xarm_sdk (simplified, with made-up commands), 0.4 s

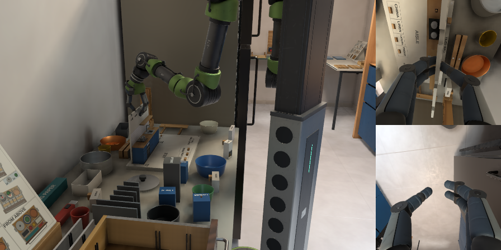R 172 -618 150, 0 0 -100, 88 48 0, 23, tips 0 -21 146, 12 20 147, -12 20 147. L 544 192 213, -9 -5 -99, 86 50 -10, 0, tips 0 9 144, 12 -7 146, -12 -7 146. Base. Camera -543 1169 640, 60 -73 -32, -77 -63 0
right.set_servo_cartesian([172.2, -618.4, 150.0, -179.9, -0.1, 118.8])
right.set_gripper_position(158)
right.move_thumb(0.0, -20.6, 145.6)
right.move_index(11.5, 20.0, 146.7)
right.move_middle(-11.5, 19.8, 146.7)
left.set_servo_cartesian([543.8, 192.2, 213.0, -174.1, 0.1, 120.1])
left.set_gripper_position(0)
left.move_thumb(0.0, 9.4, 144.0)
left.move_index(11.5, -7.2, 146.4)
left.move_middle(-11.5, -7.5, 146.2)
base.move(0.0, 0.0, 0.0)

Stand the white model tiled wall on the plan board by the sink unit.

right.set_gripper_position(161)
right.move_thumb(0.0, -20.9, 145.6)
right.move_index(11.5, 20.3, 146.8)
right.move_middle(-11.5, 20.0, 146.9)
left.set_servo_cartesian([544.3, 191.8, 208.0, -174.1, 0.1, 120.1])
left.move_thumb(0.0, -1.6, 139.0)
left.move_index(11.5, 3.8, 141.4)
left.move_middle(-11.5, 2.5, 141.2)
base.move(0.0, 0.1, 0.0)
